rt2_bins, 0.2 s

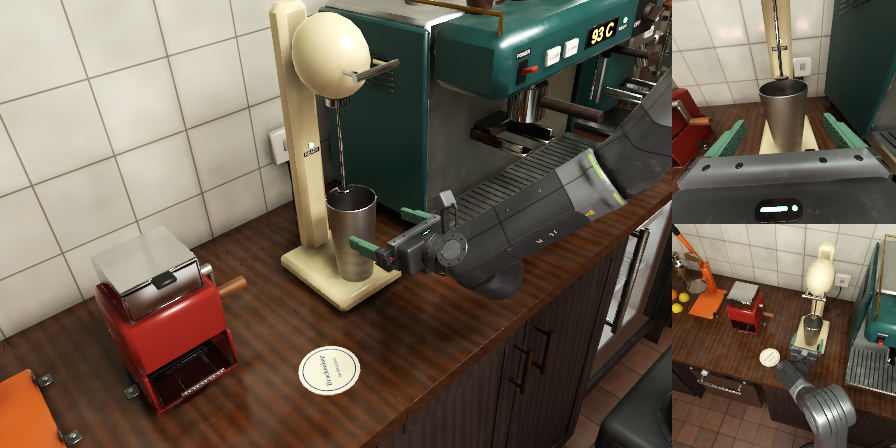R 271 -513 174, 0 -98 -17, -100 0 0, 110. Camera 790 54 718, -49 -66 -57, -77 64 -8

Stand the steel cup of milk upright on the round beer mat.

0 128 111 127 128 128 128 0
